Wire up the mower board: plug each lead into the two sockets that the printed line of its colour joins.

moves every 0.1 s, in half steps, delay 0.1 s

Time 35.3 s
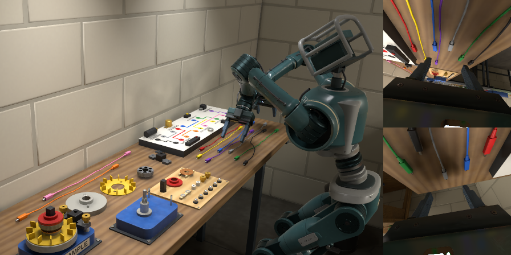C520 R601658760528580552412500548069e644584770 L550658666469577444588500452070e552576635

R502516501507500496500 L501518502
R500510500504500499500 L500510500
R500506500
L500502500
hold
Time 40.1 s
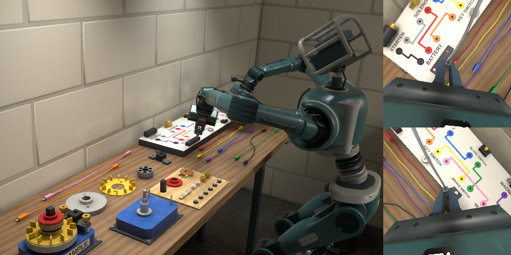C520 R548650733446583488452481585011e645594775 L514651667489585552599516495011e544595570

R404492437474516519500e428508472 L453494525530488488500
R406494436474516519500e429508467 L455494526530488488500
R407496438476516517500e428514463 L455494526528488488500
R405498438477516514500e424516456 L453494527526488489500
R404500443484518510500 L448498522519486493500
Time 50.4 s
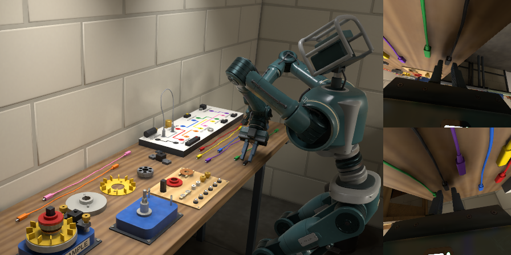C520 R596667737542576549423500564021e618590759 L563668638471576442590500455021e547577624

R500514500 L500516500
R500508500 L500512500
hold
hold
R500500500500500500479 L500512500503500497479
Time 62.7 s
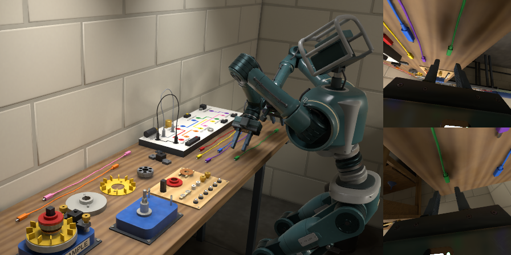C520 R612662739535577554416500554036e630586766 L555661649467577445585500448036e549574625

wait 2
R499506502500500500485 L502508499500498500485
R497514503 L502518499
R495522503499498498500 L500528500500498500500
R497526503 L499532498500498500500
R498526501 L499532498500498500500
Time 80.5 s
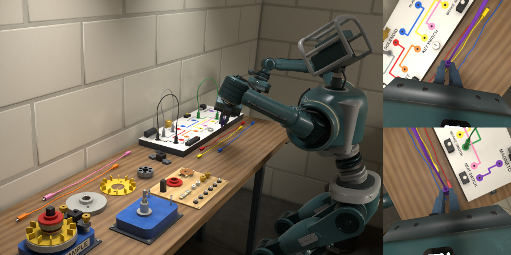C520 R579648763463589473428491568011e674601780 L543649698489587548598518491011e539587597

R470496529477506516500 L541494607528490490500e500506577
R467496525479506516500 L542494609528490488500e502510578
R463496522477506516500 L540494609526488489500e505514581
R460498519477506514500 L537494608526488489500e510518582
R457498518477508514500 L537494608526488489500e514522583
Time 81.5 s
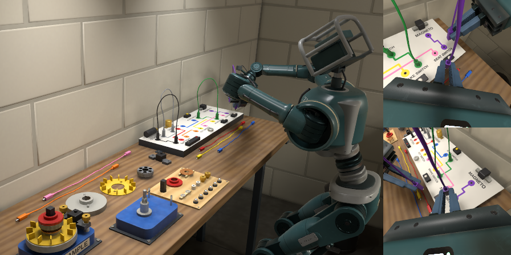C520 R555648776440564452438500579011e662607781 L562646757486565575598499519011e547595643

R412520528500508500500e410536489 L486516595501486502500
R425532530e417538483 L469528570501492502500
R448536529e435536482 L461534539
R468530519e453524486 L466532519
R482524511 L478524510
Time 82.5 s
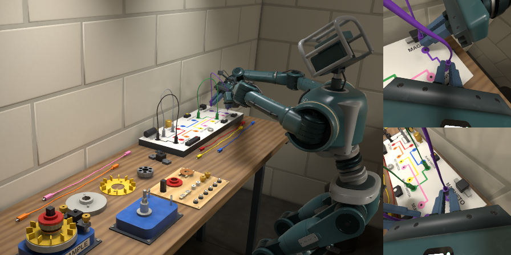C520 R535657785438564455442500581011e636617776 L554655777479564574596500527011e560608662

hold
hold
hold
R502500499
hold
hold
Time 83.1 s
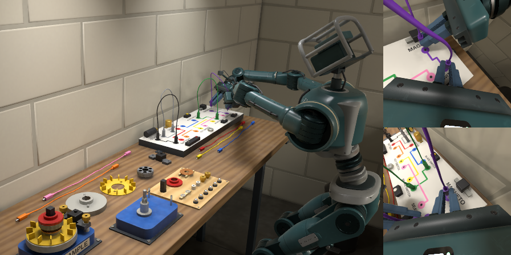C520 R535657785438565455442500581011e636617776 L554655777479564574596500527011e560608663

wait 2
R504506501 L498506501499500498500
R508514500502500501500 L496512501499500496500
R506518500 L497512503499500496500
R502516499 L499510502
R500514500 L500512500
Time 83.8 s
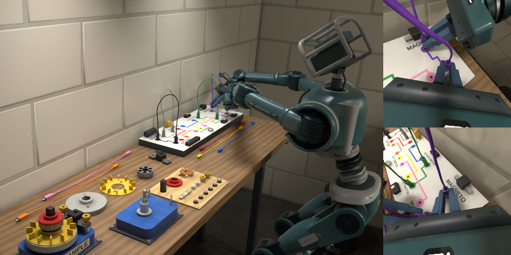C520 R536660785438565456442499581011e638618777 L553657777480565573596498527011e560610663

R500514500 L500514500
R500516500 L500516500
R500524500501500498500 L500522500498500499500
R500530500502500493500 L500528500495500497500
R500538500504500491500 L502534499493500498500
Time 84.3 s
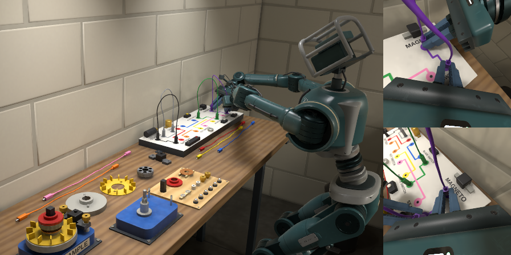C520 R536663785437564456442498581011e637620777 L553660777480565573596498527011e560612663

R501538502 L502532499493500498500
hold
hold
R502516501501500498500 L500516500495500497500
R502504501499500498500 L500506500498500499500
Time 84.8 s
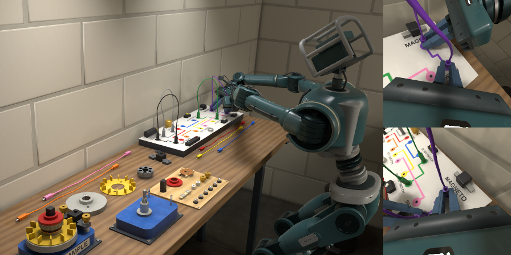C520 R536664785438565457442499581011e636620776 L553661777480565573596498527011e560613664

R502500501498500499500 L500500500500500500500e498492499
R502496501 L500496500e500490500
R502496501500500500500 Le502490499
hold
hold
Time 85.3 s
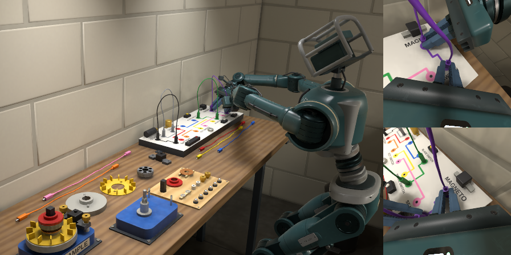C520 R536664785438565456442500582011e637620777 L553661777481565573596498527011e560611663

hold
R502496501500498500515 L500496500502500499515
hold
R500498500500500500500
hold
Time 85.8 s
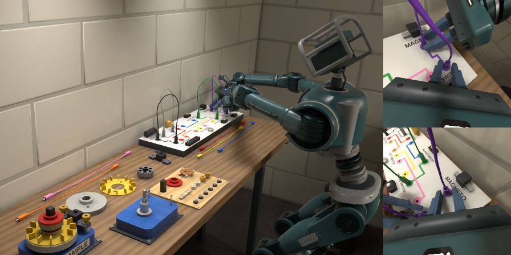C520 R536663785438565456442500581026e637620777 L553660777481565574596498527025e560611663

L500502500
hold
hold
R515490510 L504490484
R533478522500500500503 L508478469498500501500
R556472541503500497500 L512472453494502502500
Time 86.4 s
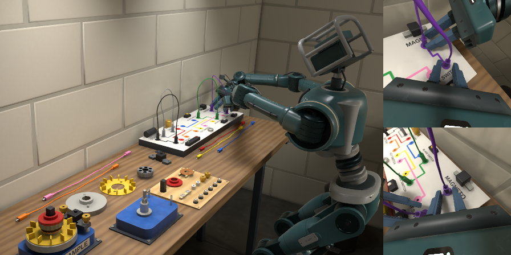C520 R538662786438565456442500581026e638619777 L554659775481565573596498527026e559610662

R572476551509496494500 L514476444488504501503
R566484546517494487500e531466508 L510482452478508502500
R549490535525492479500e509462502 L507490465468512502500
R538494527529492476500e498464499 L507494471464514504500
R536496526527492476504 L507494473464514504504
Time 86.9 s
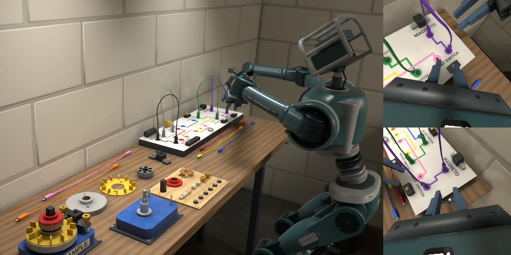C520 R553656797448578464438495578029e647613780 L557653763484577561598505520029e554601656

R538494525529490476500 L506494469462514504500
R537494521529490476505 L503492466462514504500
R536496517529492476500 L502494462463514502500
R537494513527492476500 L501494456464512504503
R536494505527492476500 L499494449464512504500
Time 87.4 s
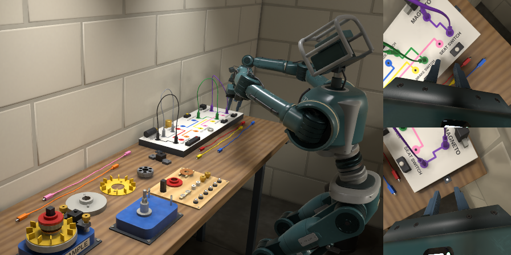C520 R563655803468593481431490571034e647605779 L558652755487592536599512505033e560600661

R537494498527492476500 L494494439464514504500
R536494488527492476500e515472496 L489494428464514504500
R536494478527492476500e513468494 L484494417464514504500e490478484
R534492466529492476500 L482496403464512504500e478478473
R533492454527490476500 L477496392464512505500e471474460
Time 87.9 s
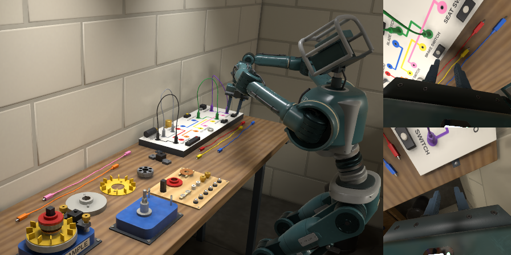C520 R574653801492599507423490562034e650598778 L556650734486599502598514486036e560596660

R529494445525490477500 L474498387466512505500
R528496441523492479500 L473498383466512503500
R525498437523494479500 L471500384468512502500
R524500436522494480500 L471502385468510504500e469482444
R522502434523492479500 L471508384468510504500e475480445
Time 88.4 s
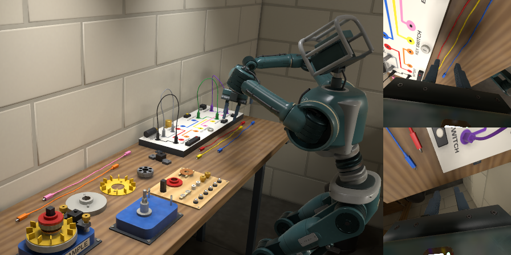C520 R581651785511595530416492554034e650592776 L549650703481594473595511471036e551591646

R520506435523492479500 L470512388468512502500e485472450
R519514433525492477500 L471518390466512503500e489478457
R516520438525494477500 L472522396466512503500e489490466
R514528451520494480500 L477530415470510504500
R509532464515496486500 L484532440478508502500
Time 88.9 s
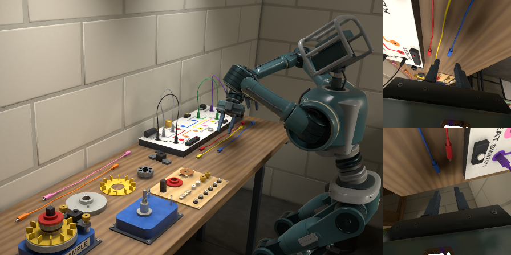C520 R585654767525581552412498547034e638586770 L541655674474582449591503458036e546585633

R506532478510498491500 L491532465486504502500
R503526487 L496528485494502502500
R501516496 L499518496
R500508500 L500508500
R498504501500498500500
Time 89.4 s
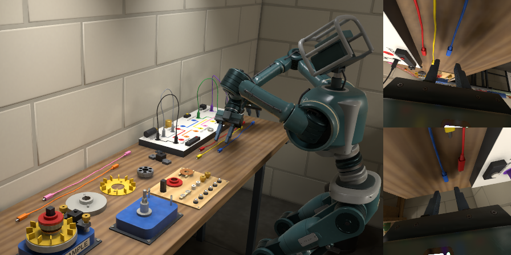C520 R587661763529577558411500545034e630588767 L539661667471577443589500455036e543589632

hold
hold
hold
R501506502500500500487 L499508498498498499485
R499514502e495500497 L499518496
R499524502 L499526498500498500500
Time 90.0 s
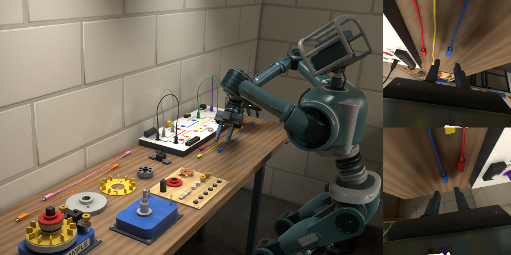C520 R586662763528577558410500544031e630589767 L539662667472576442590500456030e543589632

R498528501 L499530498
R500528500 L499532498500498500500
R500526500 L500530500
R500520500 L500522500
R500516500 L500516500
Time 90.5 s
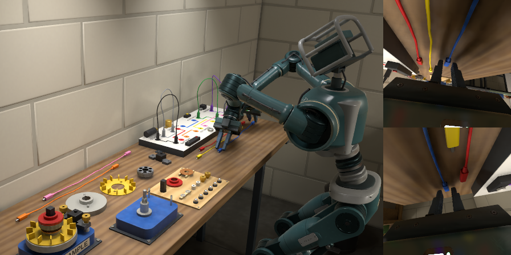C520 R586668764528576558410500544021e628592767 L539670666473576441590499457021e542594634

L500514500
Le501500504
hold
R498500501499500498479 L499514498501500498479
hold
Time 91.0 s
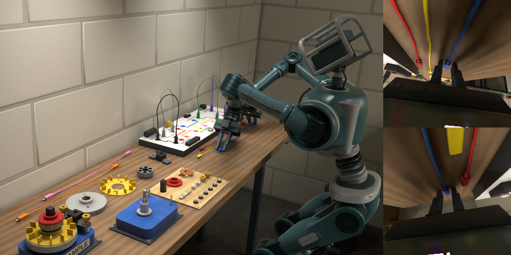C520 R586670764528576558410499544021e627592767 L539671667472576441590500457021e542594635

hold
L499514498
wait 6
R498502501
hold
hold
R496480501499500502500 L500492500504500499500
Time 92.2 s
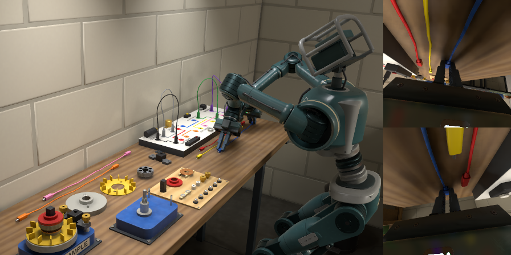C520 R586670764529576558410500544011e627593767 L539671667472576441590500457011e543594635

R494460500495500505500 L499474502508500498500
R491454498490500515500 L495458503518500497500
R489460499484500525500 L491458506528500497500
R486470502480502532500 L488468507534498497500
R484476502480504534500 L488476509535496499500
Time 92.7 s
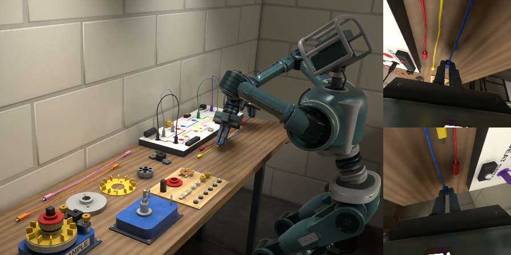C520 R584661764517585550411492545011e635589769 L538663668474585454590505458011e541589627

R482478501482506532500e555500519 L488480509535496499500
R479478499482508532500e552502515 L486482510535496499500e497488441
R479482497480508532500e548510516 L484482510535494499500
R476482496480510532500e546514517 L485482512533494499500
R474484495480510532500e539514512 L485484514532494498500
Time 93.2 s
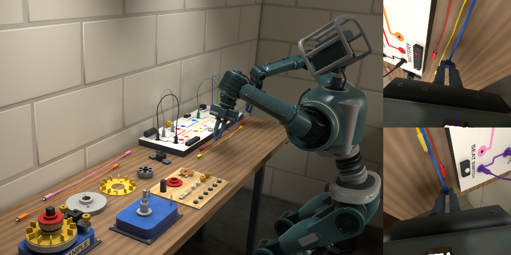C520 R579655764492594533420474554011e650590775 L534657671476596483592517466011e540586610

R473484493479512530500 L483486515534492497500
R471484491479512530500 L483486515534492497500
R470488489479514530500 L483488515532492498500
R470488487479514528500 L484490517534490495500
R468488488478516527500 L482490517534490495500
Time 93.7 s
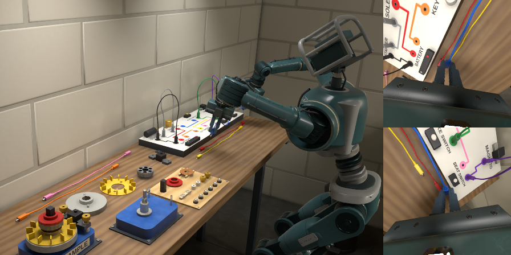C520 R571651761467593518436465568011e658594778 L530653675479597512595523479011e539589596

R465488486478518527500 L482490517532490496500
R465490485478518527500 L482492519532488496500
R463492479478518525500 L483490523531488494500
R460492475476518525500 L484492525533488493500
R457492472475518523500e492504500 L485492529533486493500e501516479
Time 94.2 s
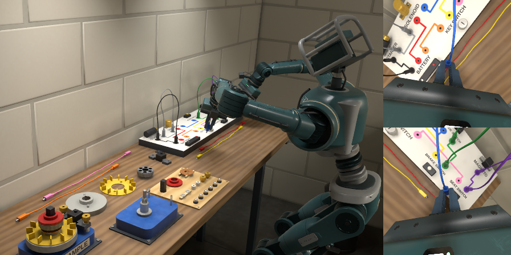C520 R561649757447585506458468585011e661598779 L525650680481590539598522497011e538595585

R459494470475520521500 L488492532531486492500e500512485
R454496467475522521500 L488492539531488492500
R451496463474522519500 L487494545530486490500
R451498463474520517500 L488494547530486490500
R451498463474522517500 L488494549530486490500
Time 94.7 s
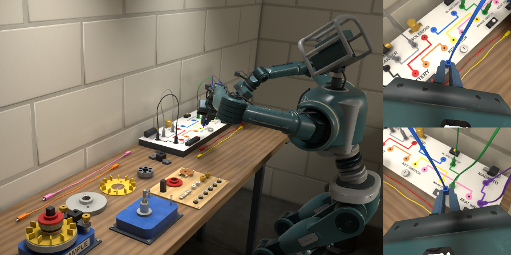C520 R549647748432573499481483597011e655600779 L521648691481577561598512515011e538600583

R447498464476524517500 L487494551528484490500
R439498467479528514500 L481492555525482491500
R436500476486532508500 L469494556515480494500e490498548
R430504486492536502500 L459496556508476498500
R420510496498536501500e408498458 L448504561502478501500
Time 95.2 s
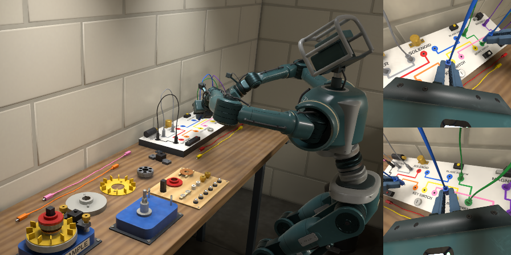C520 R532647740424565506507500600011e640602776 L515646705475565572594500533011e535603590

R415520506500530500500e413504455 L440514562500482500500
R428530517500516500500e437516465 L443526548500488500500
R448536522500506500500e463518479 L452534531
R468532519 L467534517
R480524511 L480524510
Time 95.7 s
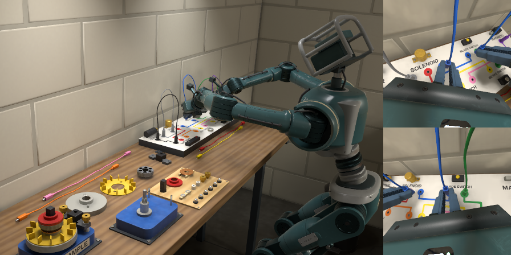C520 R514654743426565519525500597011e621604766 L501652718467565569590499544011e533606607

R491514506 L491514505
R497508503 L496506501
L498502501
hold
hold
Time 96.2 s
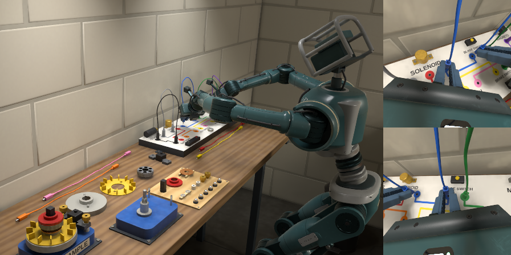C520 R512657744426565519525500597011e619607765 L499655719467564569590500544011e533608609

hold
hold
hold
R502500501
hold
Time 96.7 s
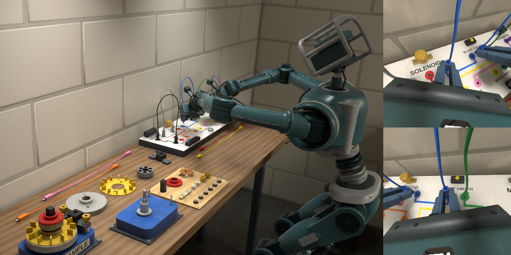C520 R512657744426565519525500597011e619607765 L499655719467564569590500544011e533608609

hold
hold
R499504498501500502500 L499506498498500499500
R501510498501500504500 L498510499
R501514498 L498512501498500499500
R500514500 L500512500
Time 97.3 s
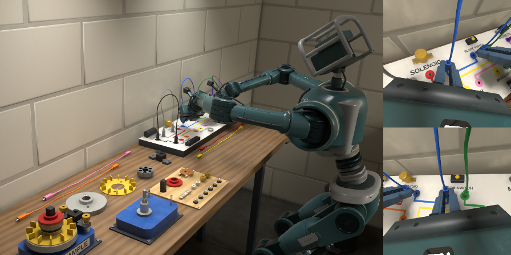C520 R513658743425563519525500597011e619608766 L499656719467565568590500543011e533609609

R500514500 L500512500
R500516500 L500514500
R500516500 L500516500498500501500
R502522501501500496500 L500520500
R501530502500500494500 L500530500495500497500
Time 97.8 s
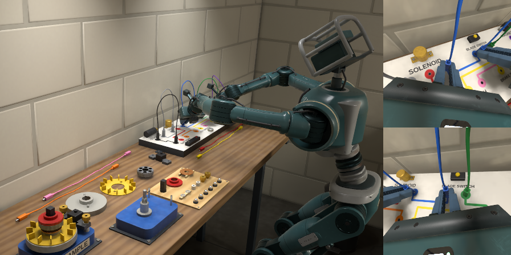C520 R512661743424563519525500597011e619610766 L499659719467566568590500544011e533610610

R501538502498502492500 L500536500493500496500
R502538501 L502536499
R502532501498500492500
hold
hold
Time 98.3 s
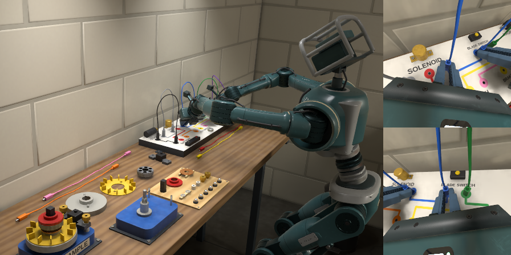C520 R512663743425563520525499597011e618611766 L499660719467566567590501544011e533611611

hold
R502516501498500494500 L500516500497502497500
R502504501499500496500 L500506500e501492502
R502500501499500498500 L500500500499500498500
R502496501 L500496500
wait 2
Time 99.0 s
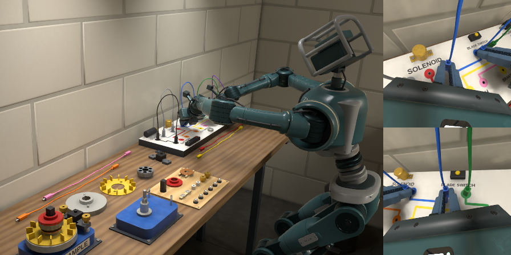C520 R512663743425563519524500597011e619611766 L499660719468566568590500543011e533610610

hold
R502496501500502500515 L502496499501500502515
hold
hold
R500500500500500500500
hold
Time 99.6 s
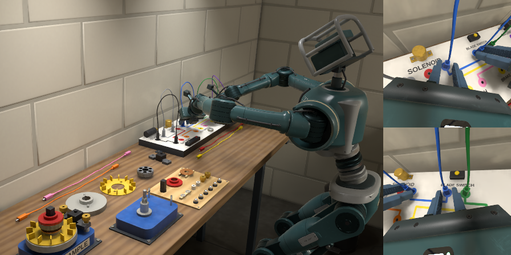C520 R513662743425563520525500597026e619610766 L499660719467566568590500543026e533610610

R500500500
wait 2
R517490495 L508490485
R538480486500500500503e522478513 L523478469
R565474472503496495500 L546472455496502501500
R579478464506492490500 L560476447490504501503
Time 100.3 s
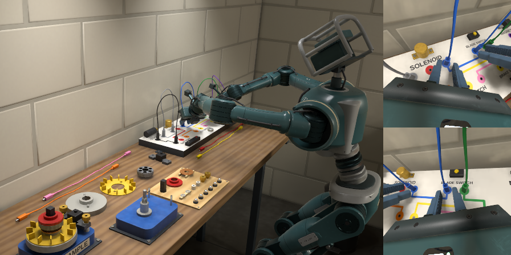C520 R516660742425563520525500597027e621608767 L501658715467566568590500543026e533608606

R569488471507488481500 L554484454480508501500e507466471
R552496478511484472500 L543494466471512501500e507462496
R541500483512480468500 L535498474468514502500e507466511
R537498482512478468503 L531498477468514502503e507470517
R535498484514480467500 L531498477468514502500e507472519
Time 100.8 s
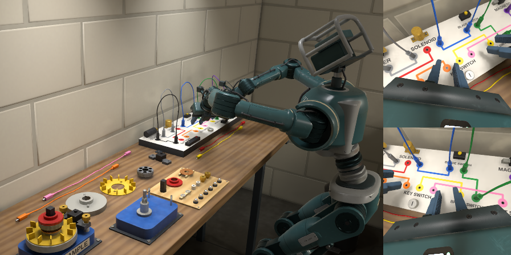C520 R532657735434573517514490598029e627600769 L513654705471576558593508536029e534600600

R536500486515480469500 L529500476468514502500e508472521
R536502488513480470500 L529500476468514502500
R537500490513480470503 L527498476468514502500
R537498492513480470500 L524498475468514502500
R536500495512480468500 L522500473468514502504
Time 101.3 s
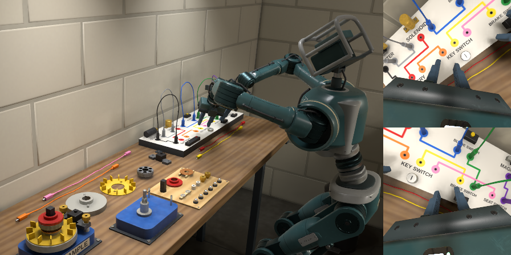C520 R543656731457589516488476596035e625594766 L522654698475591534596520517032e536593606

R537500500512480468500 L521500472468514502500
R536500505515480469500e490482486 L519500470468514502500
R536498511515480469500e493482488 L515500469468514504500
R536498517513480470500 L510500468468512504500
R538498525513480470500 L507500465468512502500
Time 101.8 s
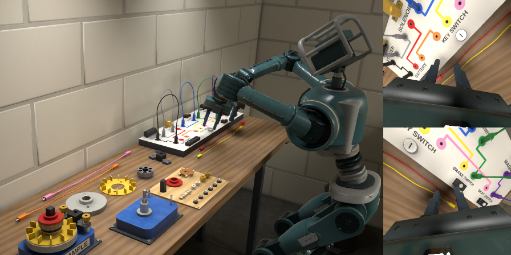C520 R553656732481596522462472588035e623590763 L528654690475596509597526497036e538588612

R537498531513480470500 L503500464468514502500
R535498538515482469500 L498500463468514502500
R536498542515482469500 L494500462468514502500
R535498546513480470500 L492500461468514502500
R532500549513480470500e501494498 L490502461470514504500e509490516
